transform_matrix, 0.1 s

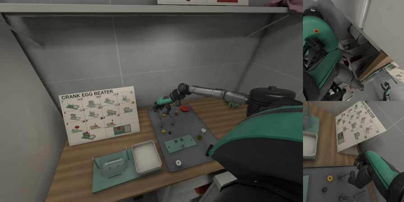R 510 -415 992, 5 4 -100, 78 62 7, 11, tips 17 29 107, 17 66 108, 6 44 74, -10 40 66, -21 39 59. L 275 231 834, 37 -91 18, -12 15 98, 96, tips 15 12 123, 21 -106 124, 4 -106 125, -13 -107 122, -28 -104 102. Base. Head -34 36. Camera 75 -49 1502, 67 -45 -59, -56 -83 0
right matrix: -0.620 0.783 0.050 0.510 0.784 0.619 0.042 -0.415 0.002 0.065 -0.998 0.992; gripper: 0.011; thumb: 0.017 0.029 0.107; index: 0.017 0.066 0.108; middle: 0.006 0.044 0.074; ring: -0.010 0.040 0.066; little: -0.021 0.039 0.059
left matrix: 0.922 -0.117 0.370 0.275 0.385 0.150 -0.911 0.231 0.052 0.982 0.183 0.834; gripper: 0.096; thumb: 0.015 0.012 0.123; index: 0.021 -0.106 0.124; middle: 0.004 -0.106 0.125; ring: -0.013 -0.107 0.122; little: -0.028 -0.104 0.102
base: 0.000 0.000 0.000
head: -0.592 0.630

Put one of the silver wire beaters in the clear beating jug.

right matrix: -0.641 0.766 0.050 0.511 0.768 0.640 0.036 -0.422 -0.005 0.062 -0.998 0.991; thumb: 0.017 0.028 0.107; middle: 0.006 0.044 0.075
left matrix: 0.922 -0.118 0.370 0.275 0.385 0.150 -0.911 0.231 0.052 0.982 0.184 0.834
